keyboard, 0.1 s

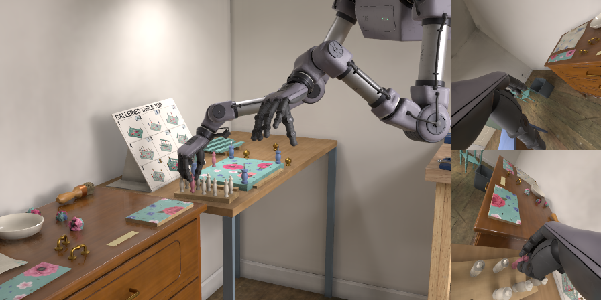R -116 533 1876, -1 100 0, -84 0 -54, 7, tips 15 34 124, 21 57 126, 5 56 125, -12 41 57, -27 38 53. L 115 288 1339, -4 93 -35, 77 26 58, 96, tips 15 12 123, 26 -105 124, 5 -106 125, -16 -106 122, -40 -102 103. Base. Camera 604, 0 23 97, 100 1 0

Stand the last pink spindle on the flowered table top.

R> d1 r18 w1 e1 x7 index 0 -1 -1 ring 0 1 -2 little 0 1 -2
